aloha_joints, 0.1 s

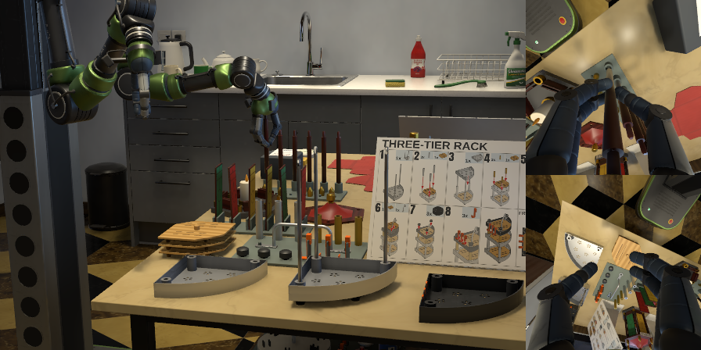R joints 22 3 137 -25 -104 -155, 402 -399 361, 0 0 -100, -49 87 0, 45, tips 0 -31 145, 12 31 147, -12 31 147. L joints 4 -5 107 -34 -73 -128, 477 314 157, 3 5 -100, 58 81 6, 2, tips 0 9 144, 12 -10 145, -12 -10 146. Torso joints 780. Base. Camera 1208 -2120 639, -29 93 -22, 96 29 -2
[0.069, -0.088, 1.859, -0.588, -1.279, -2.238, 0.02, 0.000, 0.009, 0.144, 0.012, -0.010, 0.145, -0.012, -0.010, 0.146, 0.386, 0.047, 2.384, -0.429, -1.821, -2.707, 0.36, 0.000, -0.031, 0.145, 0.012, 0.031, 0.147, -0.012, 0.031, 0.147, 0.780, 0.000, 0.000, 0.000]

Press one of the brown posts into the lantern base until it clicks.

[-0.037, -0.117, 1.898, -0.631, -1.346, -2.156, 0.00, 0.000, 0.001, 0.140, 0.012, -0.004, 0.142, -0.012, -0.002, 0.143, 0.387, 0.046, 2.385, -0.428, -1.821, -2.708, 0.36, 0.000, -0.032, 0.145, 0.012, 0.030, 0.146, -0.012, 0.030, 0.146, 0.780, 0.000, 0.000, 0.000]
